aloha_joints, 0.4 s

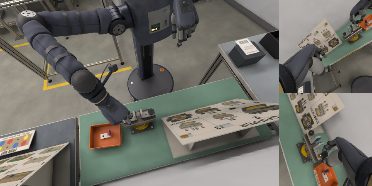R joints -13 113 12 109 112 -44 -4, 497 -369 151, 0 0 -100, 90 43 0, 18, tips 15 31 124, 23 63 125, 6 65 125, -10 43 56, -22 42 51. L joints 128 13 -78 115 95 -94 93, 353 -55 293, 0 0 -100, -98 20 0, 19, tips 15 -23 124, 15 -71 125, 7 -43 74, -10 -41 66, -22 -39 59. Torso joints 617. Camera 677 -334 668, -43 12 -90, 42 90 -8
[2.228, 0.234, -1.365, 2.009, 1.655, -1.633, 1.622, 0.20, 0.015, -0.023, 0.124, 0.015, -0.071, 0.125, 0.007, -0.043, 0.074, -0.010, -0.041, 0.066, -0.022, -0.039, 0.059, -0.230, 1.966, 0.206, 1.908, 1.963, -0.766, -0.067, 0.19, 0.015, 0.031, 0.124, 0.023, 0.063, 0.125, 0.006, 0.065, 0.125, -0.010, 0.043, 0.056, -0.022, 0.042, 0.051, 0.617]

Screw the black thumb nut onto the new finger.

[2.228, 0.233, -1.364, 2.008, 1.656, -1.633, 1.622, 0.20, 0.015, -0.023, 0.124, 0.015, -0.071, 0.125, 0.007, -0.043, 0.073, -0.010, -0.041, 0.066, -0.021, -0.039, 0.059, -0.223, 1.958, 0.191, 1.923, 1.943, -0.753, -0.054, 0.03, 0.015, 0.043, 0.120, 0.023, 0.058, 0.123, 0.006, 0.057, 0.122, -0.010, 0.044, 0.055, -0.021, 0.041, 0.052, 0.617]
